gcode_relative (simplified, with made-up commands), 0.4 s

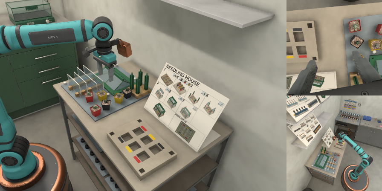R 486 -328 305, 0 0 -100, 0 100 0, 66. Base. Camera -60 -1062 865, 60 54 -60, 69 -72 4

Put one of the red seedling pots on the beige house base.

G91 G1 X-6.2 Y38.2 Z-79.7 A-0.2 B-0.3 C0.0 S66.4
